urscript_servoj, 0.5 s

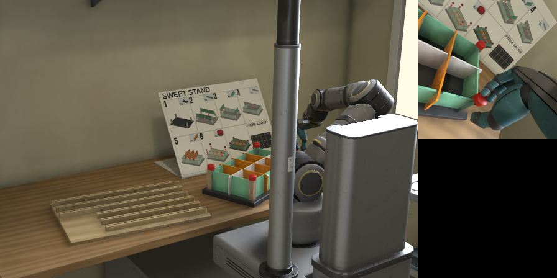R joints -76 -49 -104 101 -42 35 -13, 434 -309 959, 1 -1 -100, 99 -12 1, 28, tips 12 19 104, 18 59 104, 3 60 104. Torso joints 530. Base. Camera -1020 942 1597, 81 -50 -30, -53 -85 0
servoj([-1.3183, -0.8529, -1.8120, 1.7603, -0.7321, 0.6174, -0.2308])
rq_move(165)
set_thumb([0.012, 0.019, 0.104])
set_index([0.018, 0.059, 0.104])
set_middle([0.003, 0.060, 0.104])
set_torso([0.530])
set_base([0.000, 0.000, 0.0000])

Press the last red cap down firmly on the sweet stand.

servoj([-1.4104, -0.8651, -1.8463, 1.6780, -0.7366, 0.6573, -0.2124])
rq_move(158)
set_index([0.017, 0.061, 0.106])
set_middle([0.004, 0.062, 0.106])
set_base([0.000, 0.000, 0.0001])
